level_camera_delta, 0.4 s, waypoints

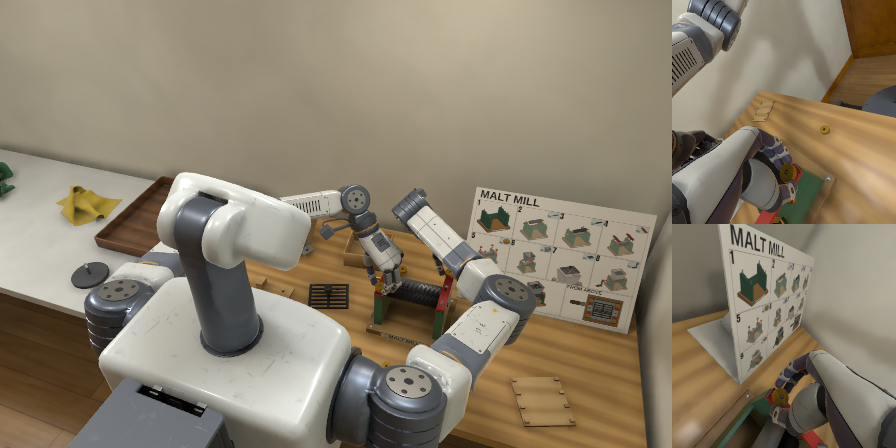R 252 904 918, 0 100 1, 99 0 -11, 23, tips 15 27 124, 24 65 125, 6 65 125, -10 43 56, -22 42 51. L 77 905 877, 1 100 0, -69 1 72, 23, tips 15 -28 124, 23 -65 125, 6 -65 126, -10 -43 56, -22 -41 51. Base. Camera 1780, -2 63 78, 100 3 0

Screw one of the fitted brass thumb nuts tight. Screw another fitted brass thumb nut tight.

R500500499499423500508t500496500i500504500m500505500r500498505l501497505 L499500499500424501507t500503500i500496500m500495500r500502506l500502505 B500500500
